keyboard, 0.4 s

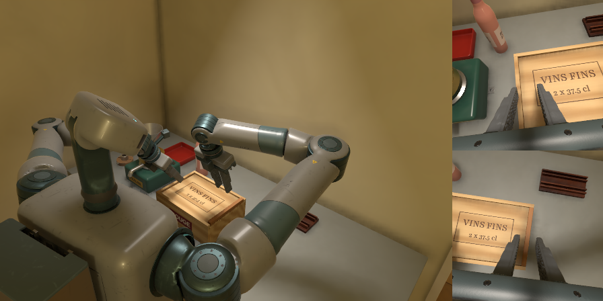R 9 674 927, 21 94 25, 75 1 -66, 32. L -175 743 1077, 38 82 43, 75 0 -66, 39. Base. Camera 894, 1 50 87, 100 -3 0

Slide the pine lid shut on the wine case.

R> a1 r7 s1
